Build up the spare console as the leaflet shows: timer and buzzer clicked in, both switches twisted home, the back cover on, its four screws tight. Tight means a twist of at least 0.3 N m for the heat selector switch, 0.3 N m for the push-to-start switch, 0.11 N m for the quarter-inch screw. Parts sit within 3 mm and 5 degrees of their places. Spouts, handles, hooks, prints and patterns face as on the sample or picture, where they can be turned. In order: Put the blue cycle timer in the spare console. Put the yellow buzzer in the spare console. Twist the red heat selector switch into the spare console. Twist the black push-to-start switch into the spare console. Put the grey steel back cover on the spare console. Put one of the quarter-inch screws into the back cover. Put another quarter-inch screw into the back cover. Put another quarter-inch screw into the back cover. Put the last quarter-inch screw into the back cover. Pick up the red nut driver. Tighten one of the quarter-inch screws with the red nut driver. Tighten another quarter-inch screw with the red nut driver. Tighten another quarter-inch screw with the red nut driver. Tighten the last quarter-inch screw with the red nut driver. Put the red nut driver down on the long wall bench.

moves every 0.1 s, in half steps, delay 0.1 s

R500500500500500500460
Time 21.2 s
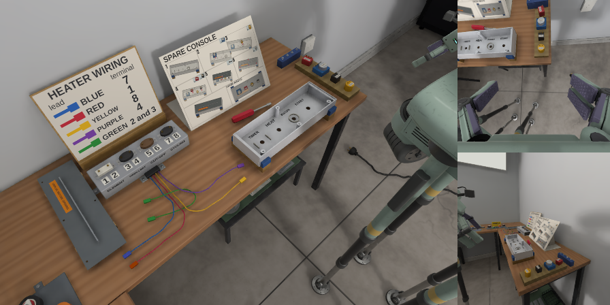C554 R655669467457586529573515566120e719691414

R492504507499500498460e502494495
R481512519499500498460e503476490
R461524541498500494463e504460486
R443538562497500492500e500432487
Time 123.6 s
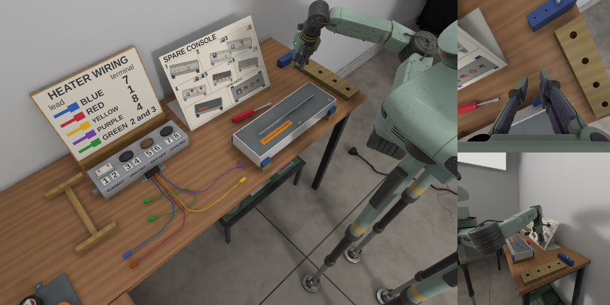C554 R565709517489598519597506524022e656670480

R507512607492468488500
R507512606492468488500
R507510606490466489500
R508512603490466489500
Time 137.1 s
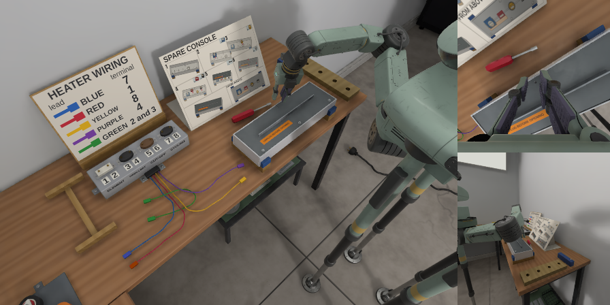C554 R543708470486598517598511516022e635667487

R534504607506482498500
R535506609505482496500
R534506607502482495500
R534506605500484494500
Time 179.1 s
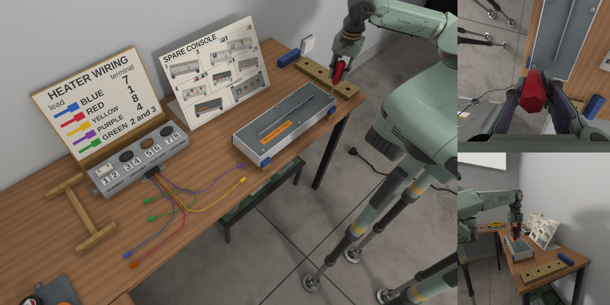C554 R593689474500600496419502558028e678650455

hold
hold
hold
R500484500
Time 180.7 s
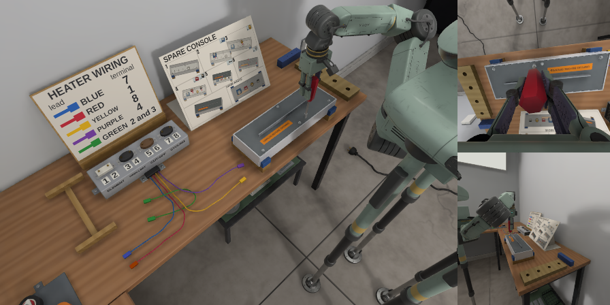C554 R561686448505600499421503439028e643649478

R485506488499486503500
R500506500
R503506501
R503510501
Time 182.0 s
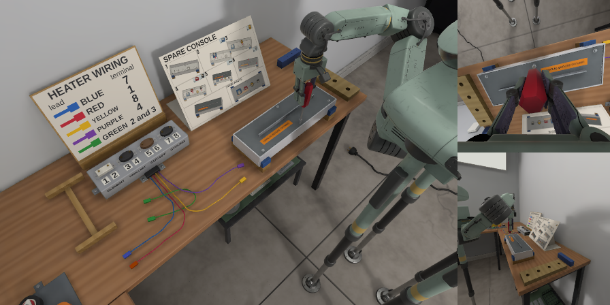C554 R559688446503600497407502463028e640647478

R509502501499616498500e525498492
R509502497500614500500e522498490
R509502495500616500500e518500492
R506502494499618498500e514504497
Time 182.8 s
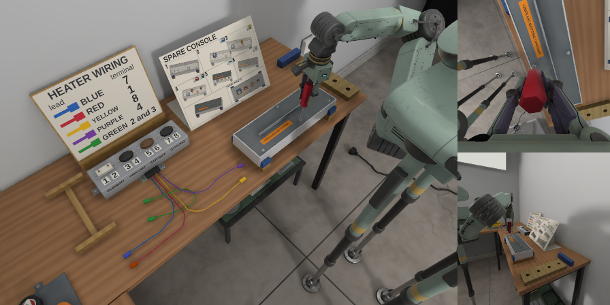C554 R562688444496600497474502597028e647647475

R497502492500616500500e494498500
R496502493500616500500e487500505
R496502493500614500500e486496503
R494502494500616500500e484494503
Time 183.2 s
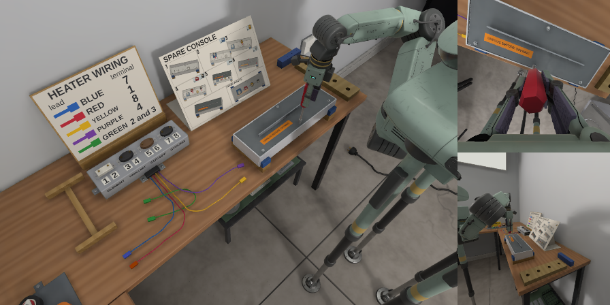C554 R562688443496600500557502582028e646647475

R492502496500616500500e477500508
R491502499500614500500e477496506
R492502501500618500500e481490500
R490502501500616500500e482486498
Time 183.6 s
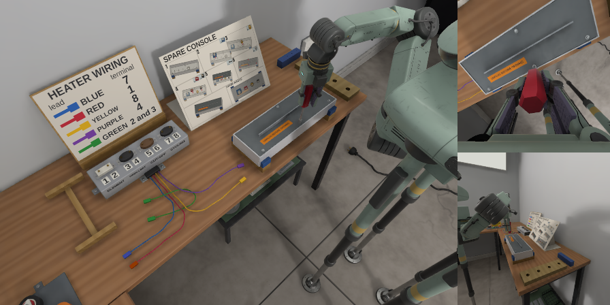C554 R560688442497600503599502512028e642646477

R491502503502614499500e493472486
R493502504502594499500e494478489
R497500503502570499500e499486492
R499492503500540500500
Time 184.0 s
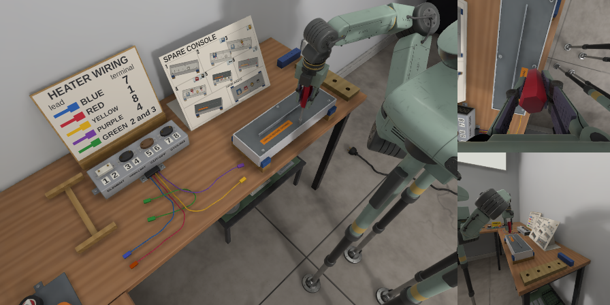C554 R558689442501600504578502438028e640641475

R501486502500510500500
R502488499502470499500
R503496497500436500500
R505500496500408500500
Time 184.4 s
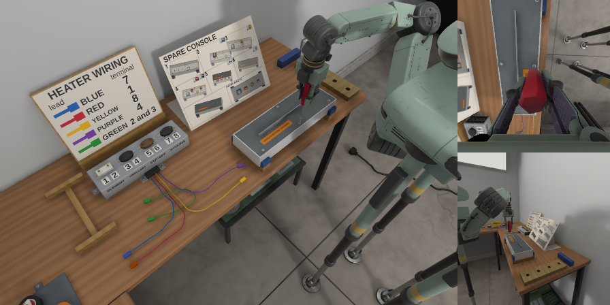C554 R558687442501600505572502431028e639641474

R508500497500392500500
R510500499500382500500e484560533
R509500501500382500500e504528511
R509500501502380499500e514514504
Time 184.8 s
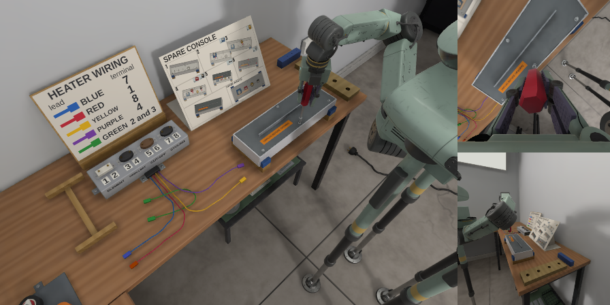C554 R560687442498600504600502499028e636654482

R510500503500382500500e518508498
R506500506500380500500e517512501
R505500509500382500500e516506497
R503500509500382500500e510506499
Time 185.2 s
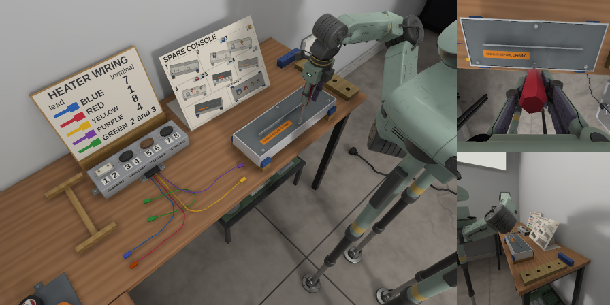C554 R562687442495600501565502576028e639656482

R501500508500380500500e508502499
R499500509500384500500e501502502
R499500509500382500500e500498500
R496500508500382500500e501490496
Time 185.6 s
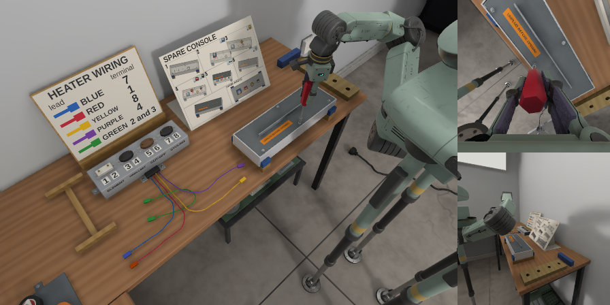C554 R562687444497600497483502599028e640657482

R494500506501380502500e495492498
R494500506501382502500e490488497
R491500505502380499500e487488500
R492500501502382499500e481490500
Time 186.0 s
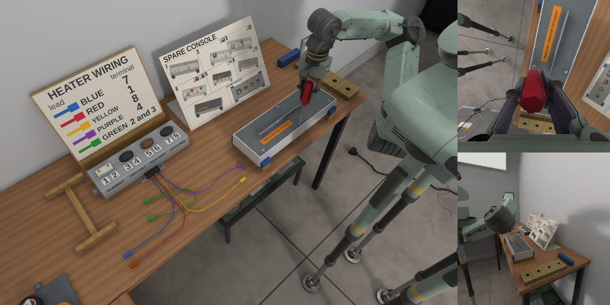C554 R561687446500600495414502551028e640656482

R491500499500382500500e478496503
R491500499500382500500e475502507
R490500497500382500500e477500506
R492500494500382500500e484494501
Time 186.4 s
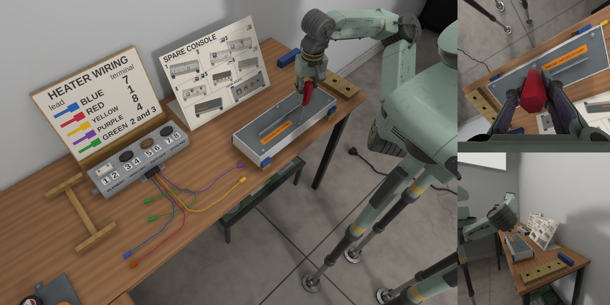C554 R559687446503600497406502467028e635655483

R494500494500386500500e484496501
R496500493500404500500e491494499
R498502494500426500500e497494499
R501508496500460500500
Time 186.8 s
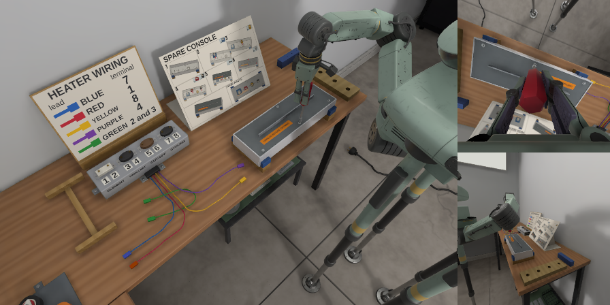C554 R557687445505600500459502409028e631654483

R499512498500486500500
R500510500
hold
R501502502500500500500
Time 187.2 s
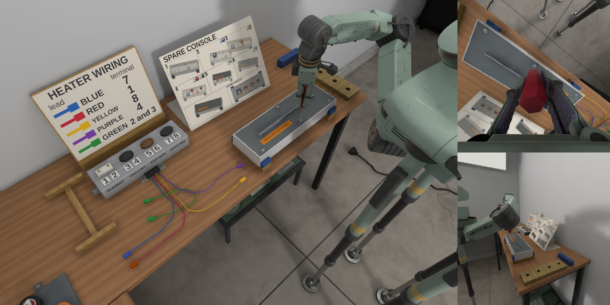C554 R557689444504600501476502403028e631655483

hold
hold
R501502502502532499500e515478488
R501500504502566499500
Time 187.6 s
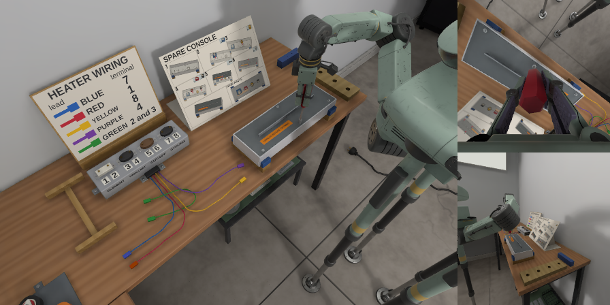C554 R557689444504600501476502403028e631655484

R504500507500592500500e541446465
R507500508500608500500e535464473
R508502506500614500500e526484485
R508502504501616497500e520494491
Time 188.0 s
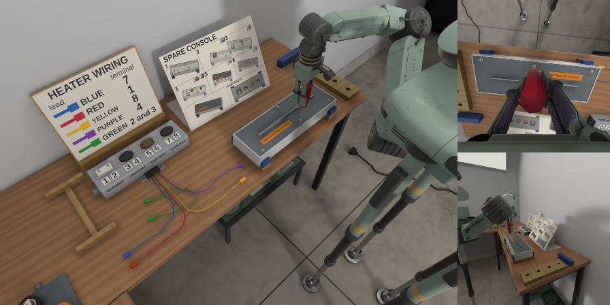C554 R558689446504600498424501435028e639647478

R508500504501618497500e519498494
R509500501499618498500e520504495
R510500499500618500500e522504497
R509500497502614499500e518504496
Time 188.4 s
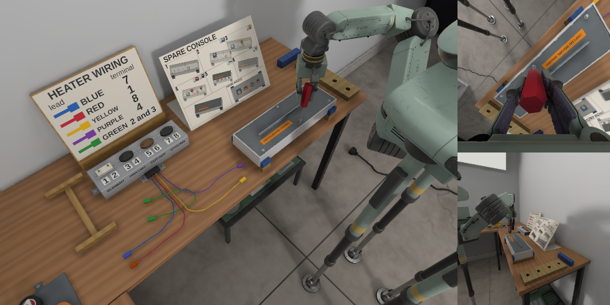C554 R560689446501600495401502515028e643646477

R507500496499618498500e516504497
R506500494499618498500e510506499
R504500492499616498500e509504501
R504500492500616500500e508498497
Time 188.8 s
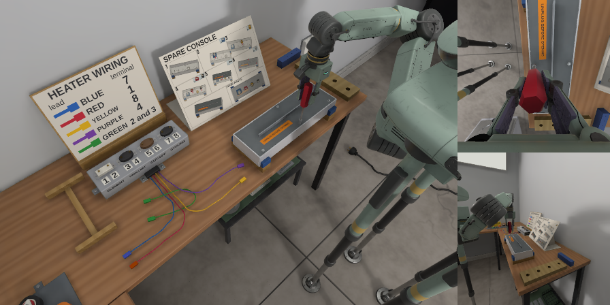C554 R561689445498600496446502584028e646647476

R501500491500618500500e506492494
R499500492500616500500e497496499
R497500492499616498500e493492498
R496500493499618498500e488494502
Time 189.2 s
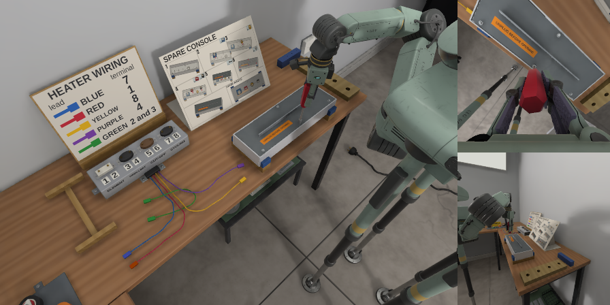C554 R562689443495600499528502596028e647647475

R494500494500620500500e483498506
R492500494502618499500e477502512
R492500496500616500500e475500508
R491500499500620500500e479496505
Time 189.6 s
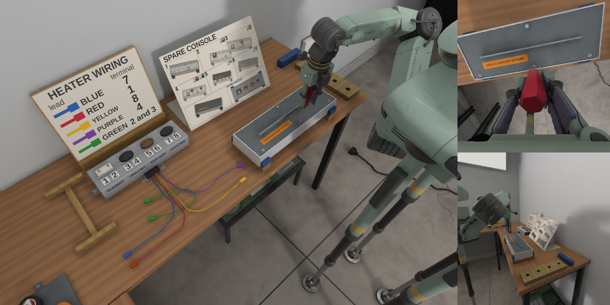C554 R561689442497600502591502541028e644646476

R492500501500618500500e482494502
R492500503502612499500e495470485
R494500502502594499500e499470484
R495498504502574499500e496484493
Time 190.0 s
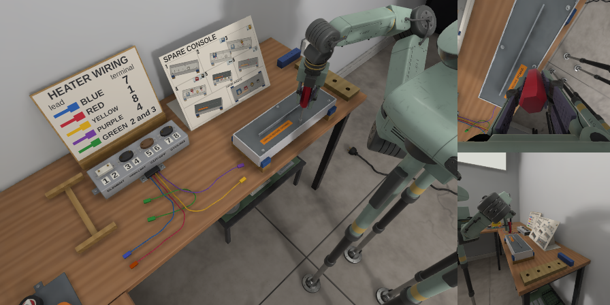C554 R559689442500600504591502458028e640643476

R497492503500540500500
R501486502500510500500
R504488499503470501500
R505496496502436499500
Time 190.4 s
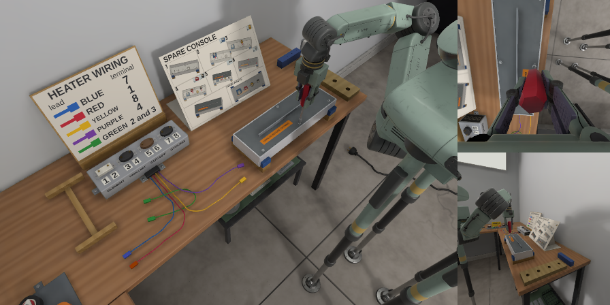C554 R558687442501600504572502431028e640641475

R505500496500408500500e484550533
R506500498500390500500
R508500499500384500500e487556530
R509502501499380498500e505532513
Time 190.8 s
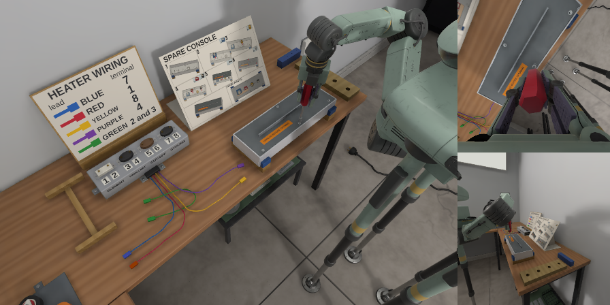C554 R559687442498600504599503485028e637651481

R510500503499382498500e515514501
R508500504500382500500e515514501
R506500506500384500500e515510501
R505500509500380500500e513508500
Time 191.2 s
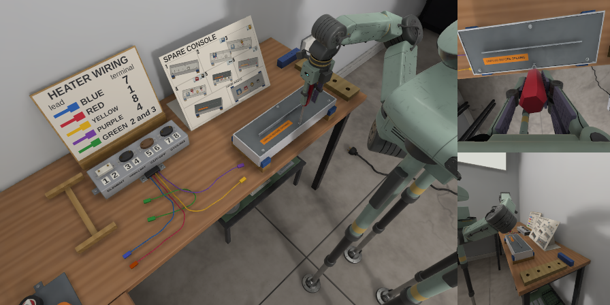C554 R561687442496600501576502565028e638656483

R503500508500382500500e512502498
R501500508500384500500e509498497
R499500509500380500500e504498499
R497500510500382500500e502496499
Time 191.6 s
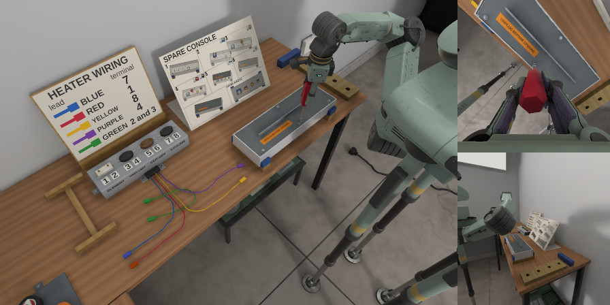C554 R562687444496600498498502600028e640657482

R494500508501380502500e497492497
R494498506501380502500e493492498
R493498504500382500500e485492501
R492500503500382500500e482494502
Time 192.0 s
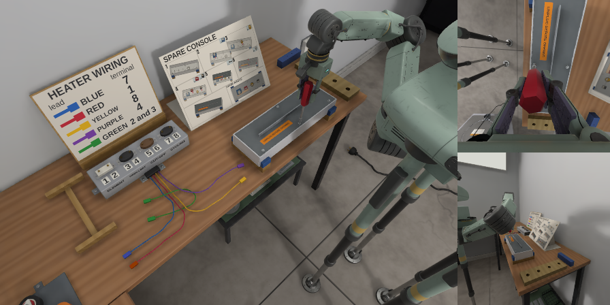C554 R561687446499600496422502563028e640656482

R492500501500380500500e480494503
R491500499500380500500e478496503
R490500497500382500500e478494503
R492500496500382500500e482494502
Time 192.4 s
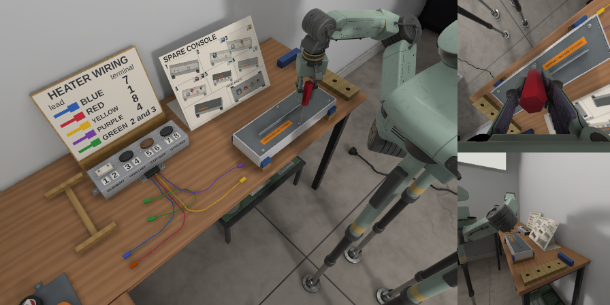C554 R559687446503600496402502481028e636655483

R494500494501380502500e485492499
R494500494501382502500e490490497
R496500495500404500500e486500503
R498502494500428500500e489506504
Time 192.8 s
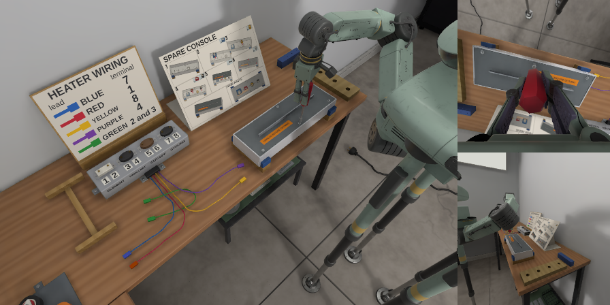C554 R558687445504600500451502413028e632654483

R499508496500460500500
R499512498
R500510500500498500500e503502501
Re504498499
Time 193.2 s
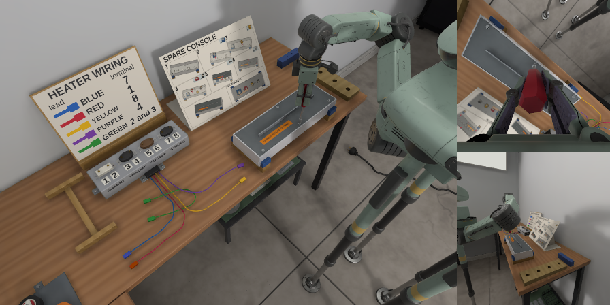C554 R557688444504600501483502401028e631655484

hold
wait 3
R500502500
R501504502
hold
